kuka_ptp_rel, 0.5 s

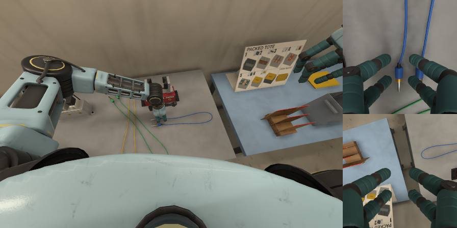R joints 144 78 -117 111 -70 110 125, 380 -361 1269, 0 0 -100, 0 100 0, 24, tips 19 -20 131, 19 20 131, -19 20 131, -19 -20 131. L joints 80 30 -116 104 73 -60 93, 390 82 896, 1 -5 -100, -97 -23 0, 24, tips 19 20 131, 19 -20 131, -19 -20 131, -19 21 131. Torso joints 831. Base. Camera 115 3 1509, 43 3 -90, 7 -100 0

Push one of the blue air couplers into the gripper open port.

R: GRIP(24.4)
L: PTP_REL {A1 -3.21, A2 -1.48, A3 -0.61, A4 -3.97, A5 -1.76, A6 2.13, A7 -0.86}
L: GRIP(24.4)
